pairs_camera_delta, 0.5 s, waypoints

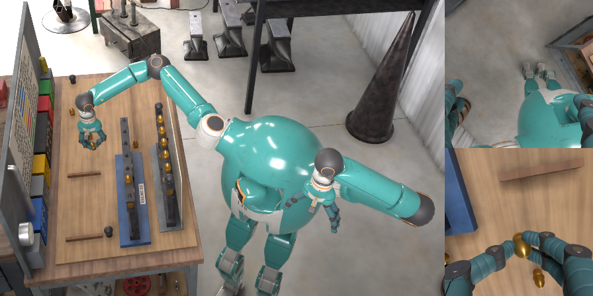R -519 -14 2014, -6 66 75, -100 1 -9, 7, tips 0 -11 142, 12 11 145, -12 15 146. L 255 194 1435, -6 68 73, -89 -37 27, 126, tips 0 75 145, 12 -74 147, -12 -74 147. Base. Camera 2446, 6 -68 -73

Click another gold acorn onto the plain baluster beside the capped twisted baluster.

R: position x=+55 y=-5 z=-177 rotation rx=-0.9 ry=-10.2 rz=-6.4 grip=-7 thumb thumb_x=+0 thumb_y=+35 thumb_z=-25 index index_x=+0 index_y=-31 index_z=-19 middle middle_x=+0 middle_y=-35 middle_z=-21 | L: position x=+0 y=+0 z=+0 | base forward=+0 left=+0 turn_left=+0.0
